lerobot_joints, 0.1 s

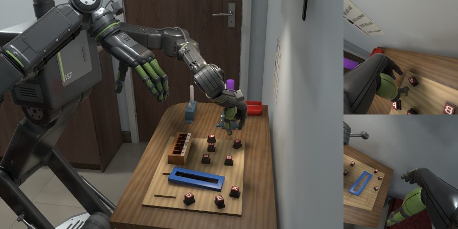R joints 100 57 -65 117 -103 98 -124, 454 -231 324, 0 0 -100, 100 0 0, 96, tips 15 -12 123, 21 106 124, 4 106 125, -13 107 122, -28 104 102. L joints 84 7 -94 61 54 -99 114, 606 94 76, -1 0 -100, -50 -87 0, 19, tips 15 -23 125, 15 -71 125, 6 -43 75, -10 -40 66, -22 -39 59. Torso joints 406. Base. Camera 807 -883 625, -35 82 -44, 93 37 -5
{"right_j1.pos": 99.8, "right_j2.pos": 56.7, "right_j3.pos": -65.2, "right_j4.pos": 117.1, "right_j5.pos": -102.7, "right_j6.pos": 98.0, "right_j7.pos": -123.8, "right_grip.pos": 100, "right_thumb_x.pos": 14.9, "right_thumb_y.pos": -12.1, "right_thumb_z.pos": 123.1, "right_index_x.pos": 21.1, "right_index_y.pos": 105.7, "right_index_z.pos": 124.2, "right_middle_x.pos": 4.0, "right_middle_y.pos": 106.4, "right_middle_z.pos": 125.3, "right_ring_x.pos": -12.5, "right_ring_y.pos": 106.7, "right_ring_z.pos": 121.6, "right_little_x.pos": -28.1, "right_little_y.pos": 104.4, "right_little_z.pos": 102.2, "left_j1.pos": 84.0, "left_j2.pos": 6.8, "left_j3.pos": -94.0, "left_j4.pos": 61.2, "left_j5.pos": 53.6, "left_j6.pos": -99.1, "left_j7.pos": 114.3, "left_grip.pos": 20, "left_thumb_x.pos": 15.2, "left_thumb_y.pos": -23.1, "left_thumb_z.pos": 124.5, "left_index_x.pos": 15.1, "left_index_y.pos": -70.7, "left_index_z.pos": 125.5, "left_middle_x.pos": 6.2, "left_middle_y.pos": -43.3, "left_middle_z.pos": 74.6, "left_ring_x.pos": -9.9, "left_ring_y.pos": -40.3, "left_ring_z.pos": 65.9, "left_little_x.pos": -21.5, "left_little_y.pos": -39.3, "left_little_z.pos": 59.5, "t1.pos": 406.4, "forward.pos": 0.0, "left.pos": 0.0, "turn_left.pos": 0.0}

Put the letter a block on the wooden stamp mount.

{"right_j1.pos": 99.9, "right_j2.pos": 56.7, "right_j3.pos": -65.2, "right_j4.pos": 117.2, "right_j5.pos": -102.7, "right_j6.pos": 98.0, "right_j7.pos": -123.7, "right_grip.pos": 100, "right_thumb_x.pos": 14.9, "right_thumb_y.pos": -12.0, "right_thumb_z.pos": 123.1, "right_index_x.pos": 21.1, "right_index_y.pos": 105.6, "right_index_z.pos": 124.3, "right_middle_x.pos": 3.9, "right_middle_y.pos": 106.3, "right_middle_z.pos": 125.3, "right_ring_x.pos": -12.6, "right_ring_y.pos": 106.7, "right_ring_z.pos": 121.6, "right_little_x.pos": -28.2, "right_little_y.pos": 104.3, "right_little_z.pos": 102.2, "left_j1.pos": 82.8, "left_j2.pos": 4.3, "left_j3.pos": -94.2, "left_j4.pos": 55.9, "left_j5.pos": 52.8, "left_j6.pos": -98.3, "left_j7.pos": 114.7, "left_grip.pos": 20, "left_thumb_x.pos": 15.4, "left_thumb_y.pos": -23.1, "left_thumb_z.pos": 124.9, "left_index_x.pos": 15.0, "left_index_y.pos": -71.0, "left_index_z.pos": 125.5, "left_middle_x.pos": 6.2, "left_middle_y.pos": -43.2, "left_middle_z.pos": 74.6, "left_ring_x.pos": -10.0, "left_ring_y.pos": -40.2, "left_ring_z.pos": 66.6, "left_little_x.pos": -21.2, "left_little_y.pos": -39.3, "left_little_z.pos": 60.2, "t1.pos": 406.5, "forward.pos": 0.0, "left.pos": 0.0, "turn_left.pos": 0.0}
